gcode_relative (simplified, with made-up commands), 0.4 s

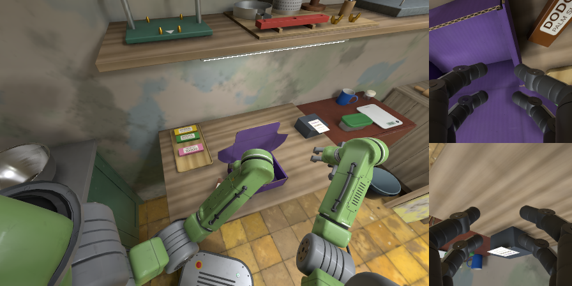R 580 -364 126, 52 -11 -85, 22 98 0, 43, tips 18 -30 147, 18 29 147, -18 29 147, -18 -30 147. L 450 -25 122, 45 8 -89, -19 98 0, 29, tips 18 22 147, 18 -23 147, -18 -23 147, -18 22 147. Base. Camera 107 15 697, 63 13 -77, 20 -98 0

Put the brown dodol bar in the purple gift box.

T1 G91 G1 X0.0 Y-0.3 Z-0.1 A0.0 B0.0 C0.0 S43.5
T2 G91 G1 X-50.4 Y36.1 Z-15.0 A0.7 B-2.6 C-8.9 S52.9
T2 M100 (thumb) 0.0 12.0 -0.5
T2 M100 (index) 0.0 -11.7 -0.1
T2 M100 (middle) 0.0 -12.0 -0.3
T2 M100 (ring) 0.0 12.3 -0.3
